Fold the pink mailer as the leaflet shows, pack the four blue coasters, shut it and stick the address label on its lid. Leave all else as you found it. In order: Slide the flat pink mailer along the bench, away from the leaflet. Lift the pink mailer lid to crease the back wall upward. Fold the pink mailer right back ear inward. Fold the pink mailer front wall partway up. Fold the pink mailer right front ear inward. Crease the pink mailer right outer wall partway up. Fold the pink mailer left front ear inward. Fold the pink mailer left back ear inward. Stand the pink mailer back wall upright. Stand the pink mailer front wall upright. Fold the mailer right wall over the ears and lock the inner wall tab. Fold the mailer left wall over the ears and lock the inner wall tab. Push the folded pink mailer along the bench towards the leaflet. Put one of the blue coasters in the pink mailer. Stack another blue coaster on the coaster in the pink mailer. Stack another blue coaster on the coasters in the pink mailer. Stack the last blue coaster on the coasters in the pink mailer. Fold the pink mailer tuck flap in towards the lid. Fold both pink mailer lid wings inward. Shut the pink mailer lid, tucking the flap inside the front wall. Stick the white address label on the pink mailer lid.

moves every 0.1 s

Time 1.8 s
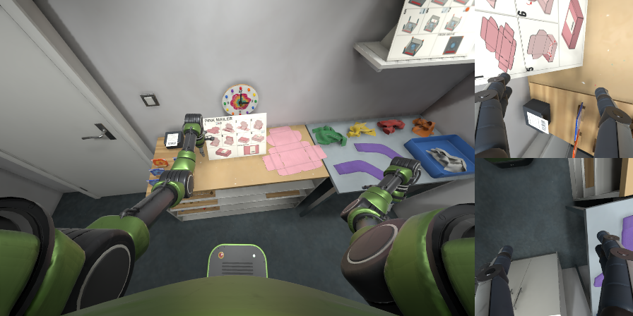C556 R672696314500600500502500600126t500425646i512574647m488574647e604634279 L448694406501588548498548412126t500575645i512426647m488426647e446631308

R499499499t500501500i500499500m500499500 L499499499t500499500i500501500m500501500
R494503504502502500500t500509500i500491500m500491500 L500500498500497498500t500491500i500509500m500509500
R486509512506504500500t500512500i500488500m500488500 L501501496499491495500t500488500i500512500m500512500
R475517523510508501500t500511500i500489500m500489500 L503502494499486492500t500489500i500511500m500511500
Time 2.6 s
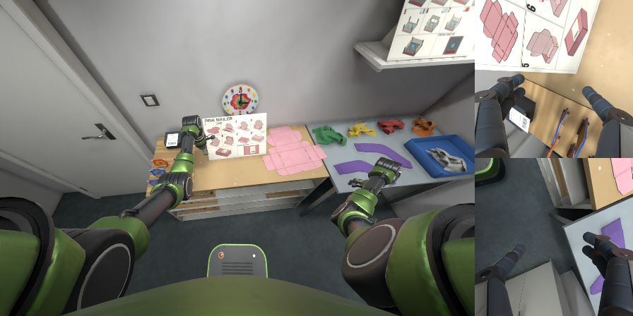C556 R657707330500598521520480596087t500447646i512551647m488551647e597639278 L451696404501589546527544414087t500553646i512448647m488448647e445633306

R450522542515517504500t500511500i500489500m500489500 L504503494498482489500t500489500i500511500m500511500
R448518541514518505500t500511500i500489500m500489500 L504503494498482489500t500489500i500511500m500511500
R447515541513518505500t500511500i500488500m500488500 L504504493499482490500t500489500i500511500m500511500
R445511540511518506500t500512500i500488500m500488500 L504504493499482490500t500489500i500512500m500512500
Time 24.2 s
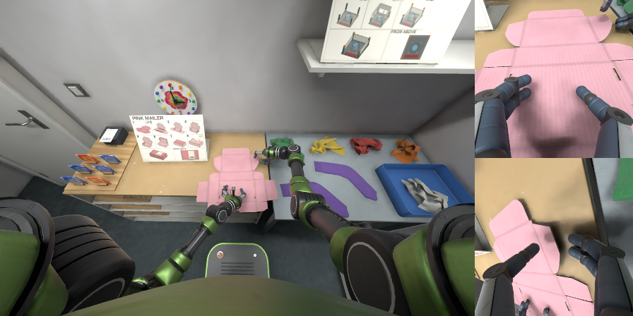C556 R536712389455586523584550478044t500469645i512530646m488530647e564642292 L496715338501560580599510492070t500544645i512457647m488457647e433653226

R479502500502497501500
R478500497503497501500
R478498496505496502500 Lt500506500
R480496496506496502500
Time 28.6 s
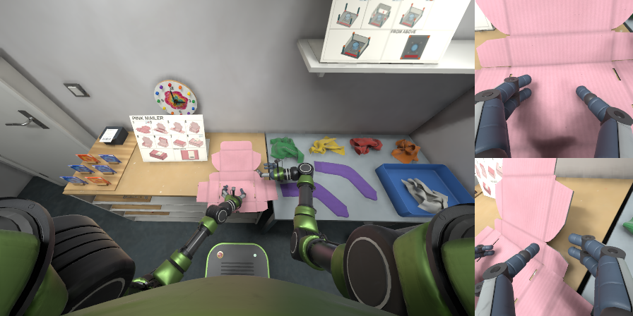C556 R538701364441558556577520560044t500469645i512531646m488530646e561654261 L496715338501560580599510492070t500544645i512457647m488457647e433653226

R500531509488504492500
R500517505493502495500
Lm500499500
hold
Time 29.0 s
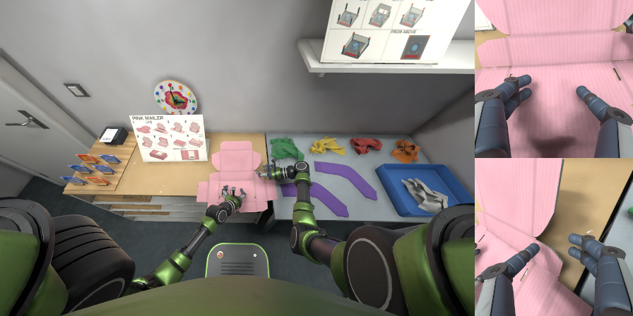C556 R538707366446566552580521557044t500469645i512531646m488530646e562653265 L496715338501560580599510492070t500544646i512457647m488457647e433653226

hold
L498499496494495501500
L497492496490490501500
L494489498484489500500
L491489502481491499500t500501500
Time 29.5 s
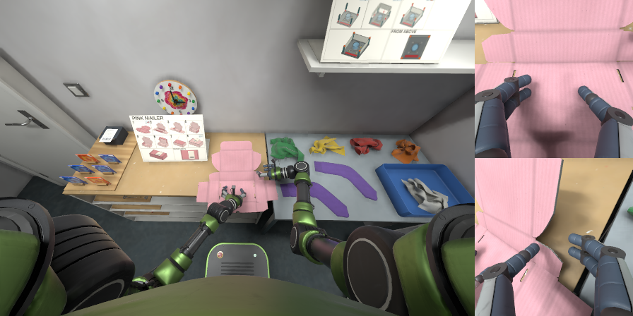C556 R538707366446566552580521557044t500469645i512531646m488530646e562653265 L495714337495567574600510498074t500548646i512457647m488457647e433654227

L488493505478495498500t500497500
R498500498 L488496506477497498500t500496500
R490505494497500498500 L488498507477498497500
R483509488494499496500 L489498507477498497500
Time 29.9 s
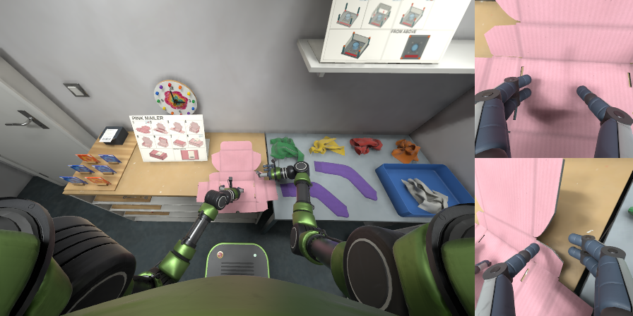C556 R537708365446566552580521556044t500469645i512531646m488530646e561654265 L491713339493584554600507501071t500545646i512457647m488457647e439655232

R484506476 L488499507477498497500
R491499464498500498500 L488502506478499497500
R494493456502501501500 L491509504484499498500
R491490456504501503500 L495515501
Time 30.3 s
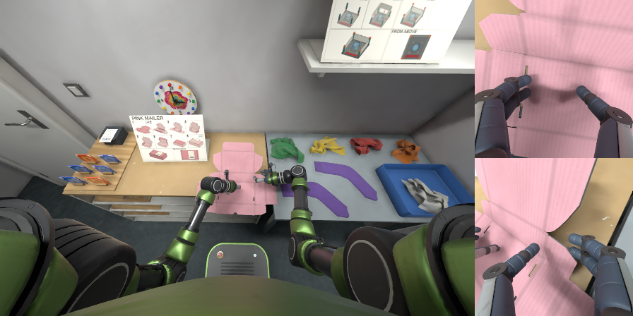C556 R533709355448570549580521556044t500469645i512531646m488530646e559655254 L488714340496595532600504501070t500544646i512457647m488457647e444656240

R479488467504501503500 L498514499
R467489480504501503500 L499509499499500500500
R457495494 Lm500501500
R453502503m500497500
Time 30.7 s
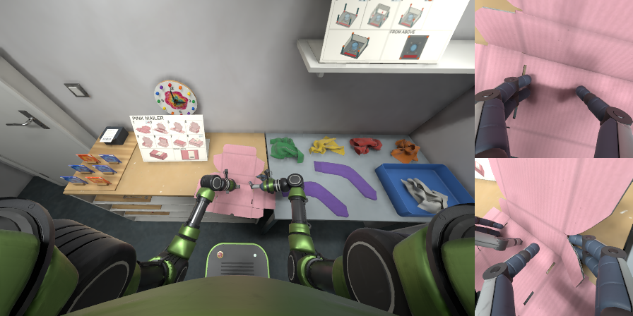C556 R526706348447566553581520556047t500469645i512531646m488533647e556656245 L487716342496595530600503502070t500543645i512457647m488456646e445656244

R455505515i500497500m500494499 Lm500503501
R459506520i500492500 Lt500504500
R466499511i500485499m500492499 Lt500507500m500506501
R475487497 Lm500507501
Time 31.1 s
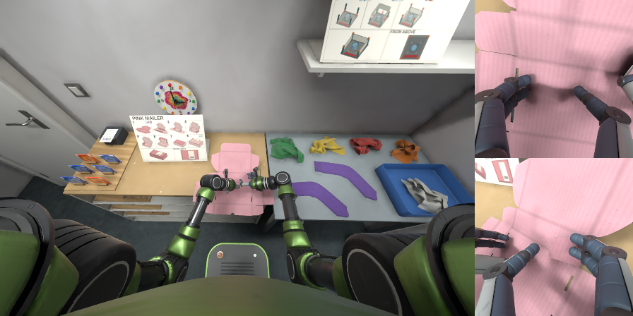C556 R512707352447566554581520555046t500469645i512533647m488531646e556656248 L487716342496595530600503502067t500540645i512457647m488453646e445656243

R487468486500499500500i500498500 Lt500507501
R498454482502499498500i500501500 Lt500507501m500507502
R511459474505499492500i500502500m500500501 Lt500507501
R521475462509499486500m500502500 Lt500508501m500507502
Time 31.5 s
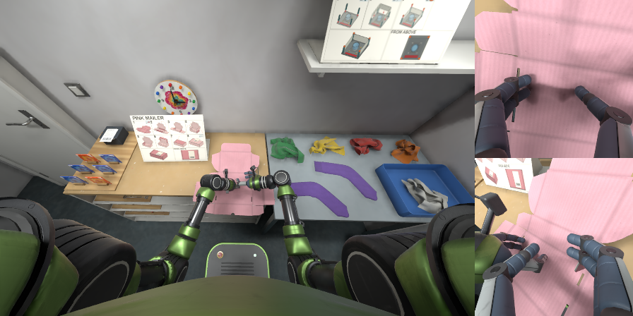C556 R509695347448566554581517556042t500469645i512529646m488527646e556656241 L487716342496595529600504502069t500542645i512457647m488455646e445656243

R524492451512500482500i500501500m500503500 Lm500507501
R521502446514500480500 L502508498t500508501m500508501
R515508444515500480500 L508503499
R509513444515499480500 L514500499t500508500
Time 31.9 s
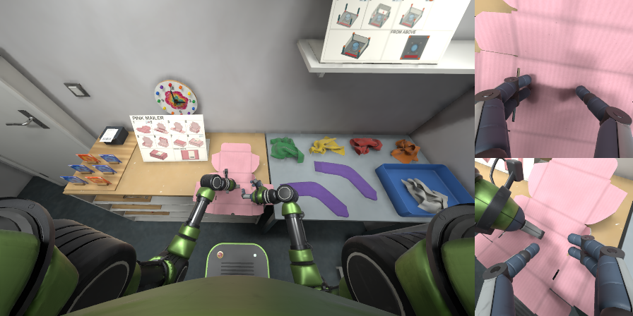C556 R516694330463567564582491557044t500469645i512530646m488530646e558653219 L488715342496596529600504502071t500544646i512457647m488455647e445656244

R504518446515499480500 L515506500m500509500
R500521448514500480500 L512514500t500497500i500502500m500503500
R496524453514500481500 L507515500t500486499i500507499m500506499
R494526458514500481500 Lt500479498i500514499m500514499
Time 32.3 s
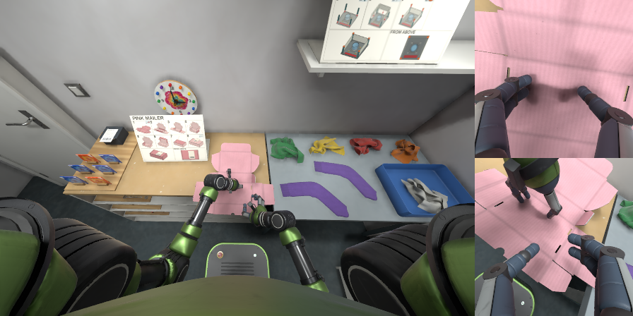C556 R517700313478563575576463553044t500469645i512530646m488530646e572645202 L492716342496595530600504502072t500545645i512459647m488452646e446656246

R492529467514499481500 Lt500479497i500513498m500519499
R490531474514499481500 Lt500486499i500506500m500519500
R488533483515498481500 Lt500498500i500497500m500516500
R488534492515498481500 L499513499t500506502i500493501m500513501
